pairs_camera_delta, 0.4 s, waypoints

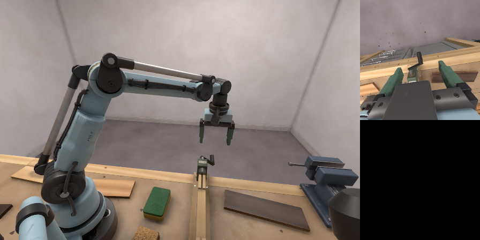R 137 78 616, 0 89 46, 99 6 -12, 94. Camera 1396, 0 -89 -46

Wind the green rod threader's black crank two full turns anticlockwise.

position x=+0 y=-2 z=-1 rotation rx=+0.1 ry=+0.0 rz=-0.1
